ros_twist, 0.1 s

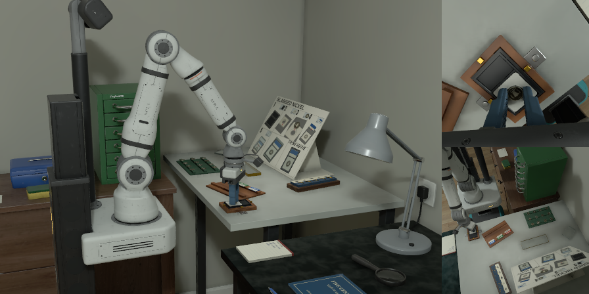R 383 -53 31, 0 0 -100, -64 -77 0, 20. Base. Camera -278 -1703 681, 34 91 -25, 94 -35 0

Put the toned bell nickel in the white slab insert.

twist: {linear: {x: 0.000, y: 0.000, z: 0.000}, angular: {x: 0.00, y: 0.00, z: 0.00}}
gripper: {position: 0.035}
cmd_vel: {linear: {x: 0.000, y: 0.000}, angular: {z: 0.00}}
